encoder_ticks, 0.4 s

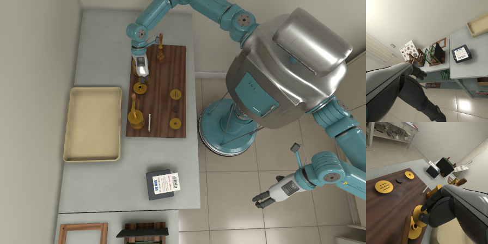R joints 85 84 -85 96 117 -57 -52, 453 -413 132, 0 0 -100, 59 81 0, 6, tips 16 35 124, 21 55 125, 4 57 126. L joints 128 69 -90 126 84 -86 57, 441 279 337, 0 0 -100, -100 0 0, 96, tips 15 12 123, 21 -106 124, 4 -106 125. Torso joints 297. Base. Camera 725 49 1142, -25 -17 -95, -76 65 9
3016,3001,1079,3139,3377,1403,1452,6,16,35,124,21,55,125,4,57,126,3508,2833,1020,3480,3009,1067,2698,96,15,12,123,21,-106,124,4,-106,125,297,0,0,2048

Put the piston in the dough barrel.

2999,3049,1100,3051,3453,1324,1306,0,18,49,119,20,46,122,4,51,124,3508,2833,1020,3480,3009,1067,2698,96,15,12,123,21,-106,124,4,-106,125,297,0,0,2048
